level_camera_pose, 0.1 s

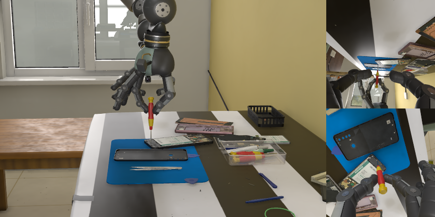R -27 252 1116, -8 99 6, -96 -10 26, 5, tips 0 -12 144, 23 78 145, 0 11 146, -23 78 145. L -33 263 1324, 4 71 -71, 100 0 5, 29, tips 0 24 129, 23 -102 129, 0 -23 131, -23 -103 129. Base. Camera 1051, 0 22 97, 100 0 0
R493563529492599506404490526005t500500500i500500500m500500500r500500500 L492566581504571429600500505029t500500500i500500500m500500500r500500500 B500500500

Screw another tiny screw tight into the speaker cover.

R493564528496599510429490570000t500518492m500471484 Li500501501
